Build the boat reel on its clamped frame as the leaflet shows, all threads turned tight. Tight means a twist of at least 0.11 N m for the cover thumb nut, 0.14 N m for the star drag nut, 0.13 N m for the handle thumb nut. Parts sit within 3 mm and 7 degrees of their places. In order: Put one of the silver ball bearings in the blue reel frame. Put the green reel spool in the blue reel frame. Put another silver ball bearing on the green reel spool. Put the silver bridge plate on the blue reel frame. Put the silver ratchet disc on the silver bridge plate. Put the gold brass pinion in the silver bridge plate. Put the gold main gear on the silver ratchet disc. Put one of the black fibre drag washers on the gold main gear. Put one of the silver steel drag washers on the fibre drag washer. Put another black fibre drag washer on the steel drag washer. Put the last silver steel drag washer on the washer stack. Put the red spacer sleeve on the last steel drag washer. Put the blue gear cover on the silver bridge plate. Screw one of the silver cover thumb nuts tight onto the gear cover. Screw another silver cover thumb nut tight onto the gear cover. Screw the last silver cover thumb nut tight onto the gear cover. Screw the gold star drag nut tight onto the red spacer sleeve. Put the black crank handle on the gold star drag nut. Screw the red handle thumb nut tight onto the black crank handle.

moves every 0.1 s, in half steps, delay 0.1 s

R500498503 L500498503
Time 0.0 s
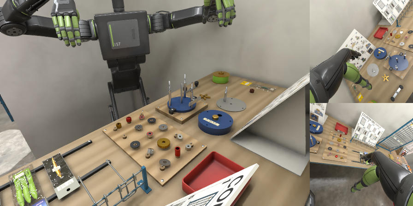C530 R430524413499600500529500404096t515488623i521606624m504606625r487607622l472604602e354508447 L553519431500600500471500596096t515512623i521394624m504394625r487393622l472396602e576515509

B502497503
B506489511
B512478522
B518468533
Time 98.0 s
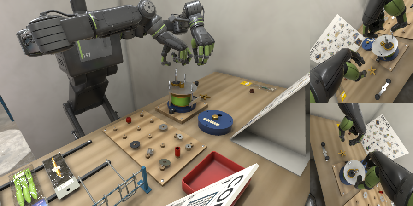C530 R517556416500600500599500485025t516519606i517574608m506544574r490540566l479539559e430515376 L544558439499600500472500596020t515471624i524436625m506436625r490460566l479461560e534533534

R490512483t500499500i500501500 L509498486
R481528464500502500500 L522498469
R474544444500504500500 L536498454
R469554431500504500500 L541498448500500497500
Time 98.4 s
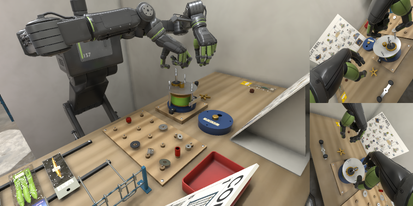C530 R515559412500600500599500484026t516519606i517575608m506544574r490540566l479539559e427517373 L546558436499600500472500596020t515471624i524436625m506436625r490460566l479461560e536534530

R468562425500504500500 L534498455
R466562426502504499500 L525496470
R464562427500504500500 L512496486
R466560426500506500500
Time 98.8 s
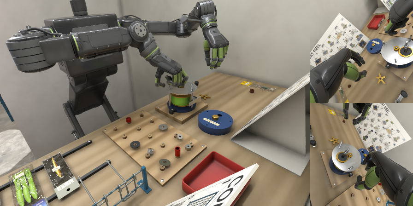C530 R509573396500600500598500481026t516518606i517575608m506544574r490540566l479539559e417525365 L554558426500600500472500596020t515471624i524436625m506436625r490460566l479461560e538535520

R467560427500506500500
R469556431500504500500
R474544444500504500500
R482528461
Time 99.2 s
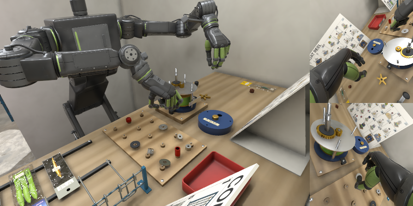C530 R502586381500600500597500477026t516518606i517575608m506544574r490540566l479539559e407532361 L555558426501600500472500596020t515471624i524436625m506436625r490460566l479461560e538536519

R490514483
R496502495
hold
hold
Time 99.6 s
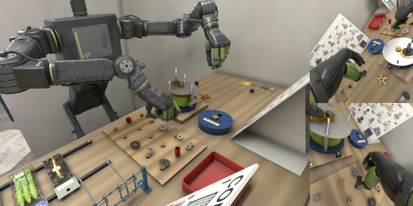C530 R500590376500600500597500476026t516518606i517575608m506544574r490540566l479539559e404534360 L555558426501600500472500596020t515471624i524436625m506436625r490460566l479461560e538536519

hold
hold
hold
L496496498
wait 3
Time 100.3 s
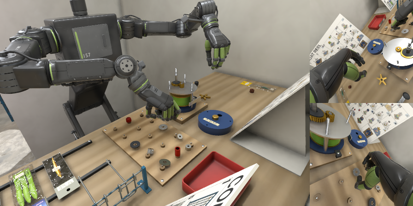C530 R500590376500600500597500476026t516518606i517575608m506544574r490540566l479539559e404534360 L555558425501600500472500596020t515471624i524436625m506436625r490460566l479461560e538536519

R497514500
R499528498
R499534498
R497530500499500498500
R497524500
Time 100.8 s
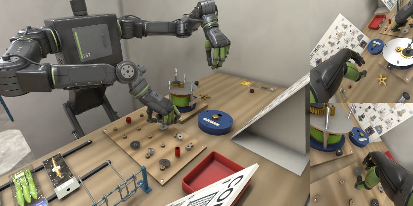C530 R500595375500600500597500476026t516518606i517575608m506544574r490540566l479539559e404537360 L555558425501600500472500596020t515471624i524436625m506436625r490460566l479461560e538536519

R497518500
R497508500
hold
hold
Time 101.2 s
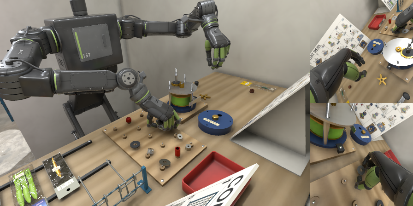C530 R500600375500600500597500476026t516518606i517575608m506544574r490540566l479539559e404539360 L555558425501600500472500596020t515471624i524436625m506436625r490460566l479461560e538536519

Rt500505500i500495500
hold
Ri500495500
Ri501495500
Ri501495500
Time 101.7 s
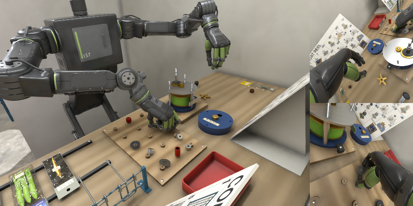C530 R500600375500600500597500476019t516523606i517570608m506544574r490540566l479539559e404539360 L555558425501600500472500596020t515471624i524436625m506436625r490460566l479461560e538536519

Rt501502500i501495500
Rt501501500i500499500
Rt500502499i500498499r500500499
Rt500503499i500497498m500500497r500500497l500500497
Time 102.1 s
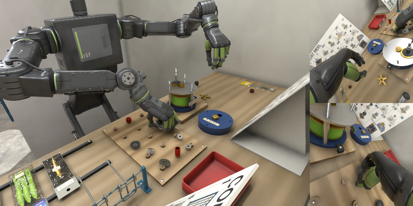C530 R500599375500600500597500476017t517524607i518566608m506544574r490540566l479539559e404539360 L555558425501600500472500596020t515471624i524436625m506436625r490460566l479461560e538536519

R498492501l501500497
R498484501t500503499i501495498m500500497r500500497
R498478501t500503499i501495499m500500497r500500497l501501498
R497478500m500500497r500500497l500500498
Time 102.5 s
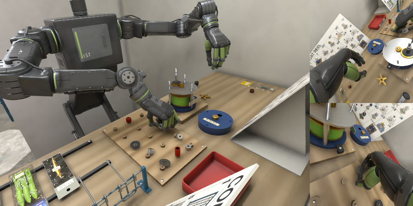C530 R500598375500600500597500476015t517525606i517566607m506544571r490540563l479539557e404538360 L555558425501600500472500596020t515471624i524436625m506436625r490460566l479461560e538536519

R497478500m500500497r500500497l500500498
R496480501m500500497r500500497l500500498
hold
R497494500m500500497r500501498l500501499
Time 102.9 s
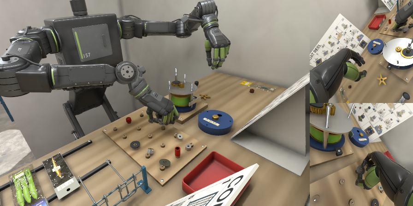C530 R500594375500600500597499476014t517526607i518566608m506544567r490540560l479540554e404536360 L555558425501600500472500596020t515471624i524436625m506436625r490460566l479461560e538536519

hold
hold
R501478509r499501499l500501499
R505452521
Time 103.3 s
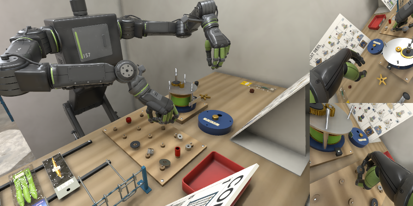C530 R500593375500600500597500476014t517526607i518566608m506544564r491541558l479541553e403536360 L555558425501600500472500596020t515471624i524436625m506436625r490460566l479461560e538536519

R510428530
R513414538
R512406541
R515404544
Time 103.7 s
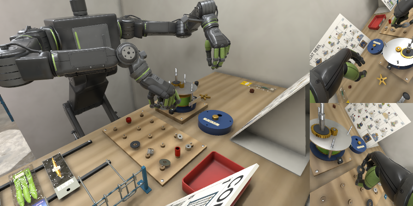C530 R503580381501600500597499476014t517526607i518566608m506544564r490542557l478541552e407529361 L555558425501600500472500596020t515471624i524436625m506436625r490460566l479461560e538536519

R516408550
R520416558
R525436571
R531456584
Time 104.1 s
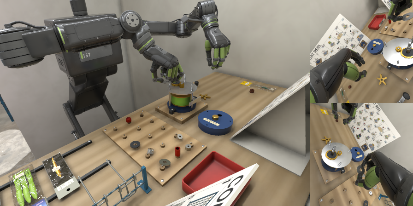C530 R507560392501600500597499476014t517526607i518566608m506544564r490542557l478541552e414518365 L555558425501600500472500596020t515471624i524436625m506436625r490460566l479461560e538536519

R533480590
R532498585
R524512567
R515514544
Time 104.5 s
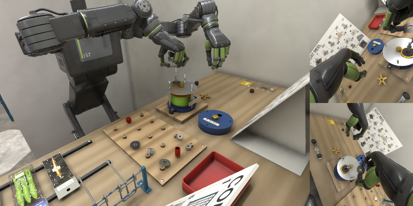C530 R515555410500600500597500476014t517526607i518566608m506544564r490542557l478541552e427513374 L555558426501600500472500596020t515471624i524436625m506436625r490460566l479461560e538536519

R504508522
hold
hold
R497498500
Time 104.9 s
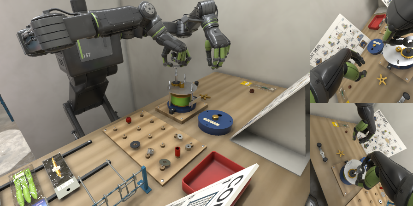C530 R517557416501600500597499476014t517526607i518566608m506544564r490542557l478541552e431514377 L555558425501600500472500596020t515471624i524436625m506436625r490460566l479461560e538536519

hold
L497498502
hold
hold
R497514500
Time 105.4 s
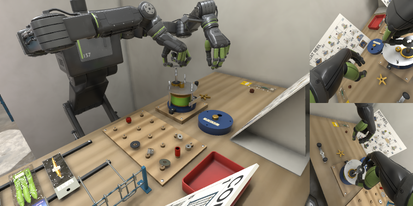C530 R517558416501600500597499476014t517526607i518566608m506544564r490542557l478541552e431514377 L555558426501600500472500596020t515471624i524436625m506436625r490460566l479461560e538536519

R497532500t499502499r500501500
R496534501
R496526501
R497514500
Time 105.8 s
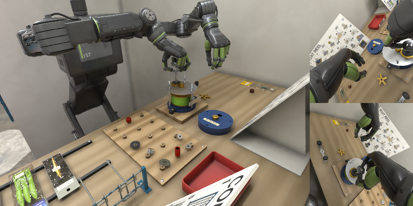C530 R517563416501600500597499476014t517526607i518566608m506544564r490542557l478541552e431517377 L555558426501600500472500596020t515471624i524436625m506436625r490460566l479461560e538536519

hold
hold
hold
R497518500
R497540500
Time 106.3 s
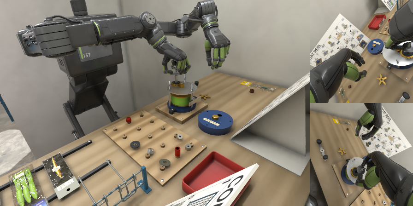C530 R517565416501600500597499476014t517526607i518566608m506544564r490542557l478541552e431518376 L555558426501600500472500596020t515471624i524436625m506436625r490460566l479461560e538536519

R496540501
R496528501
R496514501
hold
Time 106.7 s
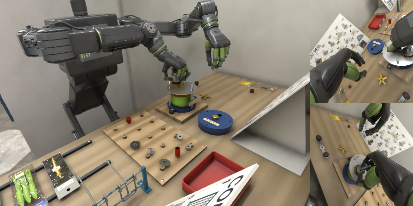C530 R517573416501600500597500476014t517526607i518566608m506544564r490542557l478541552e431522376 L555558426501600500472500596020t515471624i524436625m506436625r490460566l479461560e538536519

hold
Rt499501499i500497499
Rt500499500i500499500
Rt500498500i500502500
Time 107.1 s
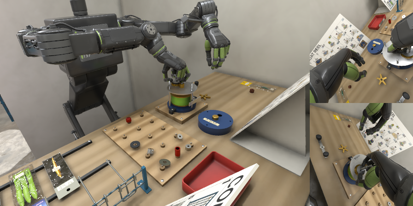C530 R517574416501600500597499476014t516526607i517566608m506544564r490542557l478541552e431522376 L555558426501600500472500596020t515471624i524436625m506436625r490460566l479461560e538536519

Rt500495500i500505500
Rt499492501i499510500m500500502r500500502l500500502
R498498501t500495500m500500505r500499504l500499504
Ri499504499m500500506
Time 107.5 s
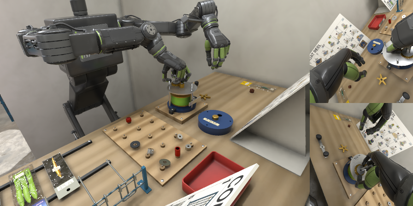C530 R517574416501600500597500476024t516519607i517573608m506544565r490542558l478541553e431522376 L555558426501600500472500596020t515471624i524436625m506436625r490460566l479461560e538536519

Rm500498508r500501503l501498503
R498488501i500499500m500499508r500499504l501499503
R498470501m500501507r500498504l501499503
R497448500m500502505r500498503l500500502
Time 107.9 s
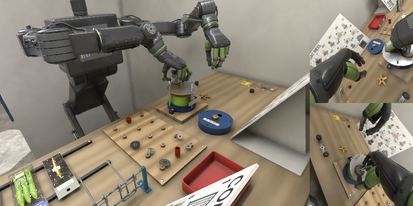C530 R517572416500600500597500476025t516519607i516575608m506542575r490541564l479539558e431522376 L555558426501600500472500596020t515471624i524436625m506436625r490460566l479461560e538536519

R497432500m500502503
R497432500m500500498r500500501l500500501
R497444500m500499496
R497464500
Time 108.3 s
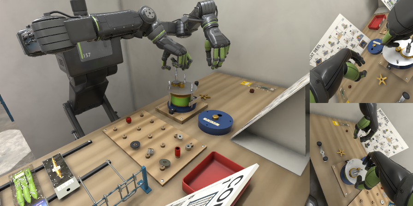C530 R517559416501600500597499476026t516519607i517575608m506544577r490540566l478539559e431515377 L555558426501600500472500596020t515471624i524436625m506436625r490460566l479461560e538536519

hold
hold
R497498500
hold
R490502490i500501500
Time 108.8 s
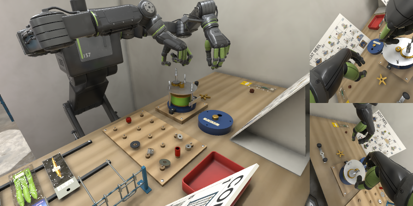C530 R517556416501600500597499476025t516519607i517575608m506543574r490540566l478539560e431513377 L555558426501600500472500596020t515471624i524436625m506436625r490460566l479461560e538536519

R478512474
R465526451e465528466
R453534432e448532456 Le500496500
R446540423
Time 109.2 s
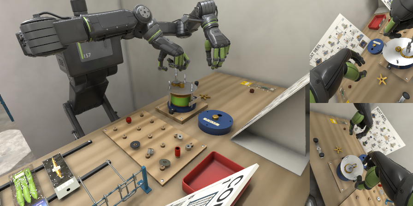C530 R512561409501600500597499476026t516519607i516575608m506543574r490540566l478539560e426516373 L555558426501600500472500596020t515471624i524436625m506436625r490460566l479461560e538536519

R446540418
R444544420501500502500
R445544421 L498498501
R446542418
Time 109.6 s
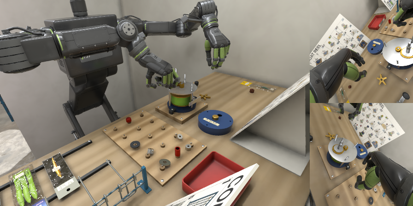C530 R500570391500600500597500476026t516519607i516575608m506543574r490540566l478539560e410522362 L555558426501600500472500596020t515471624i524436625m506436625r490460566l479461560e538535519

R446542418
R444544420
R444544420
R447542420
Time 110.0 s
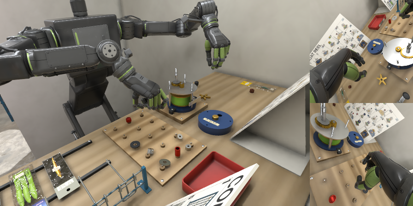C530 R489580373500600500597500476026t516519607i516575608m506543574r490540566l478539560e394528357 L555558426501600500472500596020t515471624i524436625m506436625r490460566l479461560e538535519

R449540423
R455536434
R464526450
R476514470
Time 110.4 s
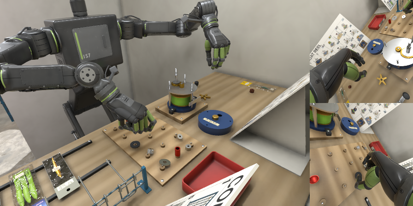C530 R479589358500600500597500476026t516519607i516575608m506543574r490540566l478539560e381533355 L555558426501600500472500596020t515471624i524436625m506436625r490460566l479461560e538535519

hold
hold
hold
hold
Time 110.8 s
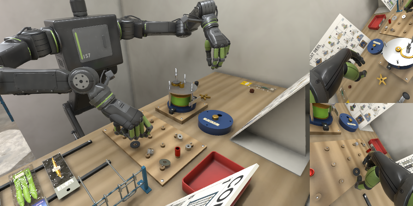C530 R477590355500600500597500476026t516519607i516575608m506543574r490540566l478539560e378534355 L555558426501600500472500596020t515471624i524436625m506436625r490460566l479461560e538535519

hold
R499514498
R500528497
R499534498
R500530500
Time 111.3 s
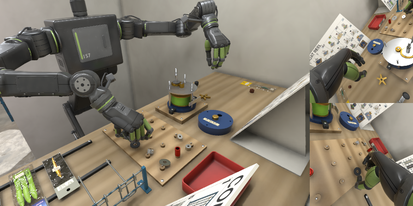C530 R477593355500600500597500476026t516519607i516575608m506543574r490540566l478539560e378535355 L555558426501600500472500596020t515471624i524436625m506436625r490460566l479461560e538535519

R498524501
R498516501
R498508501
hold
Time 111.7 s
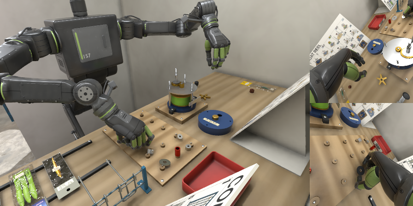C530 R477599355500600500597500476026t516519607i516575608m506543574r490540566l478539560e379538356 L555558425501600500472500596020t515471624i524436625m506436625r490460566l479461560e538535519

hold
Rt500505500i500495500
hold
Ri500495500
